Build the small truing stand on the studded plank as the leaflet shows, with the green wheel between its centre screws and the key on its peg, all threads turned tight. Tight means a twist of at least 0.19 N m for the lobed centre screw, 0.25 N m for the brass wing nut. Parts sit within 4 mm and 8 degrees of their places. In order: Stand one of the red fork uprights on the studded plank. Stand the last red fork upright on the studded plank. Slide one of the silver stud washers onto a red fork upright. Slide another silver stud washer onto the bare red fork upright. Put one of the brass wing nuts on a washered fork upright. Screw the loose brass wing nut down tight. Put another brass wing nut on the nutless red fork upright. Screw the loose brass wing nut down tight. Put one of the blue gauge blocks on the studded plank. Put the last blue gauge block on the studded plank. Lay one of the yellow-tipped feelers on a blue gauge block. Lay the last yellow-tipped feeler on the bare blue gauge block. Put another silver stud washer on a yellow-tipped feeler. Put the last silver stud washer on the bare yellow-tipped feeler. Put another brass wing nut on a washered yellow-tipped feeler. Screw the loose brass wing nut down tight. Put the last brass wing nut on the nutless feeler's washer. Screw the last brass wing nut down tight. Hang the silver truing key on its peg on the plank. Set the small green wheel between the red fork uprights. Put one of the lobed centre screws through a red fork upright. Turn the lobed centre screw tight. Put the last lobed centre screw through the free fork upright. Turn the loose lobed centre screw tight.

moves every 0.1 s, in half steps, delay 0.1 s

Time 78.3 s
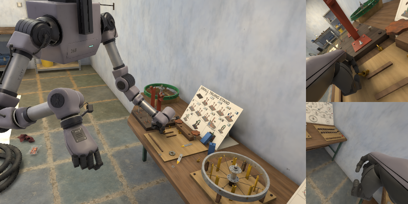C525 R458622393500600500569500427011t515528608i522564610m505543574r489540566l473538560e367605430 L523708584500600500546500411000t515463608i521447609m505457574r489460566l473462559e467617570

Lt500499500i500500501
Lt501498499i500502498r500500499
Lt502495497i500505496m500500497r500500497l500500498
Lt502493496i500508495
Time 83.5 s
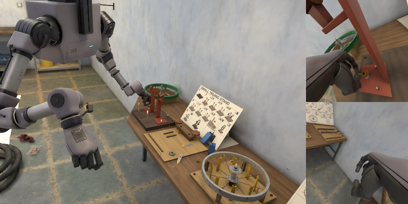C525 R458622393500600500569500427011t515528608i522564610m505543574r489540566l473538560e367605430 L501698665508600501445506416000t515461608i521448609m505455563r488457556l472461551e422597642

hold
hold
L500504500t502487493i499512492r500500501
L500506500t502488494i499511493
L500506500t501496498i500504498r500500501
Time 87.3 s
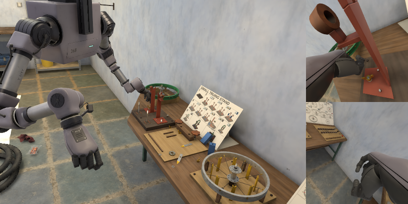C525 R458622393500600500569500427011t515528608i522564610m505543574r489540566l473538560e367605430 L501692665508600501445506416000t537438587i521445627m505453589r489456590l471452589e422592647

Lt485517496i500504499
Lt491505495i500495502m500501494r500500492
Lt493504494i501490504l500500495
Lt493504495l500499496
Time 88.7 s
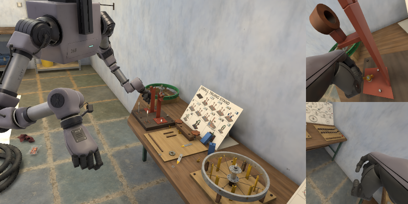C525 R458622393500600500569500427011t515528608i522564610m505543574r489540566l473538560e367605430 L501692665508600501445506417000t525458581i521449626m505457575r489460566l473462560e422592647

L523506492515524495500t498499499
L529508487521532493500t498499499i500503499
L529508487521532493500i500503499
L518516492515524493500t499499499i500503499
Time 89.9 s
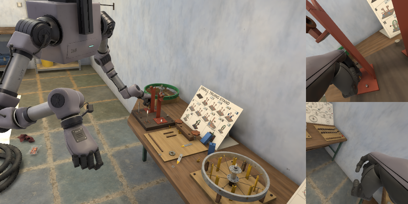C525 R458622393500600500569500427011t515528608i522564610m505543574r489540566l473538560e367605430 L504697657516598514428521434000t521456581i521450625m505457575r489460566l473462560e420600638

L466502522i500504499
L479502536i500504498
L491500544i500504498
L510498542
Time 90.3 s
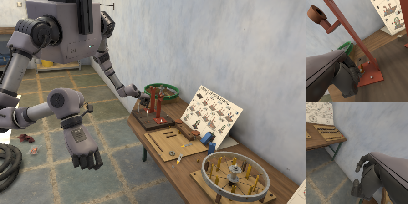C525 R458622393500600500569500427011t515528608i522564610m505543574r489540566l473538560e367605430 L498698662516598514427521434000t521456581i520457623m505457575r489460566l473462560e418597641

L526498532i500498501
L536500516
L540500501
L536500483i501494503
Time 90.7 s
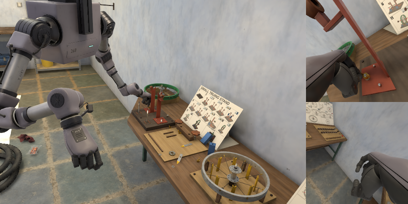C525 R458622393500600500569500427011t515528608i522564610m505543574r489540566l473538560e367605430 L504698666515598514427521434000t521456581i520461621m505457575r489460566l473462560e422598641

L530500469i501492504
L514500458i501491504
L502502455i501491503
L482502464
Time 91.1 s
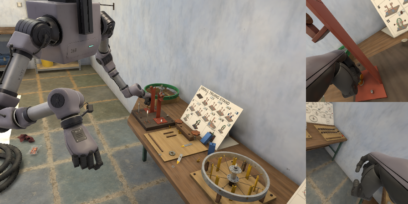C525 R458622393500600500569500427011t515528608i522564610m505543574r489540566l473538560e367605430 L507698659516598514427521434000t521456581i521450625m505457575r489460566l473462560e422601638

L466502478
L462502498
L464502512i500501500
L471500529
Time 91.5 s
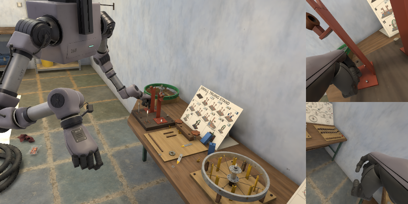C525 R458622393500600500569500427011t515528608i522564610m505543574r489540566l473538560e367605430 L501698657516598514428521434000t521456581i521451625m505457575r489460566l473462560e418600638

L483500539i500499500
L501500541i500501500
L517500538
L533498524i500497501
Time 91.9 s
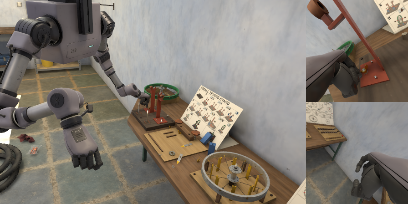C525 R458622393500600500569500427011t515528608i522564610m505543574r489540566l473538560e367605430 L499698664516598514427521434000t521456581i520456623m505457575r489460566l473462560e419597641

L540500510
L539500493
L536498477
L521500464
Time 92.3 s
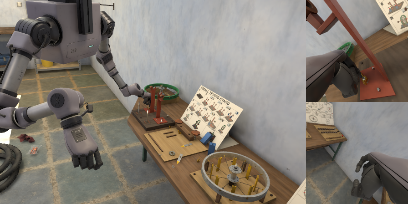C525 R458622393500600500569500427011t515528608i522564610m505543574r489540566l473538560e367605430 L505698665515598514427521434000t521456581i520455624m505457575r489460566l473462560e423599640

L505500458i500497501
L487500462i500498501
L473500470i500498500
L464502488i500499500
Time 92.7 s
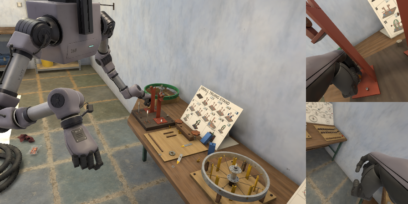C525 R458622393500600500569500427011t515528608i522564610m505543574r489540566l473538560e367605430 L506698658516598514428521434000t521456581i521447626m505457575r489460566l473462560e421601638

L461502502i500502499
L467502519i500505499
L474502534i499506498
L485502549i499507498
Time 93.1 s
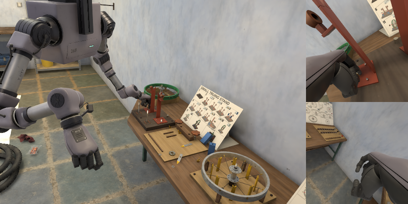C525 R458622393500600500569500427011t515528608i522564610m505543574r489540566l473538560e367605430 L499698658516598513427521435000t521456581i521449626m505457575r489460566l473462560e417598640

L503500549
L523498536i500501500
L538498520i500502499
L540500501i500501499
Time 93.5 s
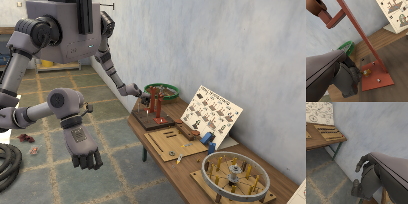C525 R458622393500600500569500427011t515528608i522564610m505543574r489540566l473538560e367605430 L501698665516598514427521434000t521456581i520457623m505457575r489460566l473462560e420597641

L539500484
L528500470i500496502
L518500459
L503502453
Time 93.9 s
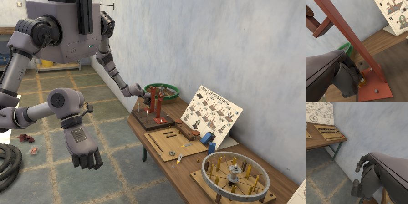C525 R458622394500600500569500427011t515528608i522564610m505543574r489540566l473538560e367605430 L506698663515598515428521434000t521456581i520458622m505457575r489460566l473462560e423600639

L488504455
L470504474
L460502494
L461500511
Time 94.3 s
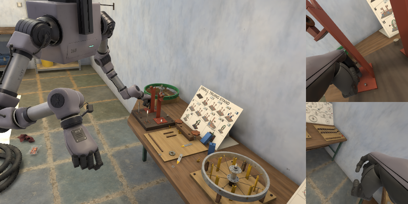C525 R458622393500600500569500427011t515528608i522564610m505543574r489540566l473538560e367605430 L502698657516598514427521434000t521456581i520453624m505457575r489460566l473462560e419600638

L468502526i500505498
L484500536i500505498
L499500542i500505498
L517500536
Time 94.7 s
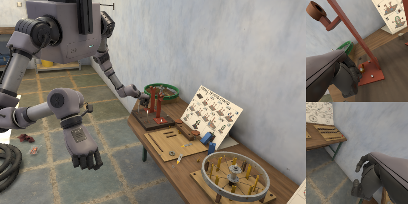C525 R458622393500600500569500427011t515528608i522564610m505543574r489540566l473538560e367605430 L498698661516598514428521434000t521456581i520459622m505457575r489460566l473462560e417598640

L530500528
L539498508i500499500
L541498492
L535500475i500497501
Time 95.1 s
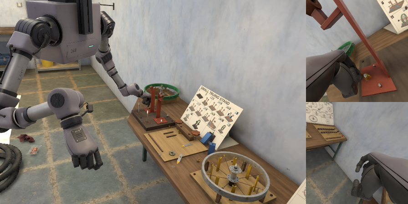C525 R458622393500600500569500427011t515528608i522564610m505543574r489540566l473538560e367605430 L504698666515598514428521434000t521456581i520463620m505457575r489460566l473462560e423599640

L525500464i500495503
L516500453i500494503
L511502447
L498508448i500497501
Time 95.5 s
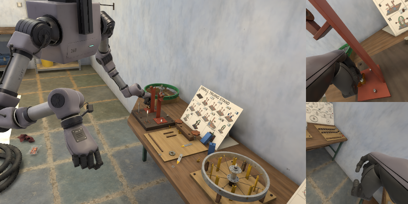C525 R458622394500600500569500427011t515528608i522564610m505543574r489540566l473538560e367605430 L506697662515598515428521434000t521456581i520460621m505457575r489460566l473462560e422600638

L492508453
L487510457i500499500
L486510465i500502499
L483510473
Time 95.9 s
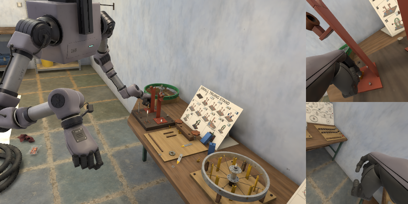C525 R458622394500600500569500427011t515528608i522564610m505543574r489540566l473538560e367605430 L502697659515598516428522434000t521456581i521446626m505457575r489460566l473462560e419600638

L481512482i499512496
L481512493i499516495
L480510500i498520493
L478510506i498522493
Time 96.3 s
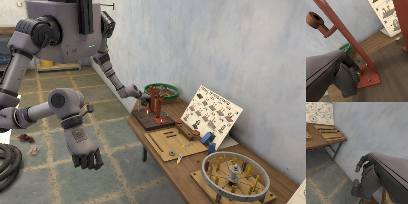C525 R459622393500600500569500427011t515528608i522564610m505543574r489540566l473538560e367605430 L501697658517597515428522435000t521456581i522439628m505457575r489460566l473462560e417599639

L477510508i498522492
L474510510
L472510511
hold
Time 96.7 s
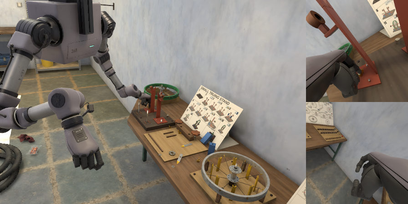C525 R459622393500600500569500427011t515528608i522564610m505543574r489540566l473538560e367605430 L501697658518597513427522435000t521456581i521440628m505457575r489460566l473462560e417598640

Li498522492
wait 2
L497506512
L517498514
L520486506
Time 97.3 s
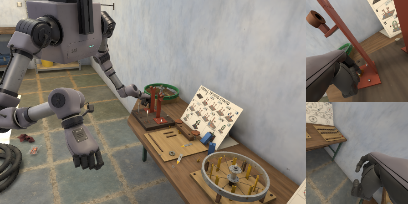C525 R459622393500600500569500427011t515528608i522564610m505543574r489540566l473538560e367605430 L502697659517598514427522435000t521456581i521446627m505457575r489460566l473462560e419599640

L507472497i499512495
L479474503i499511495
L457484517i500500501
L463496519i501494503
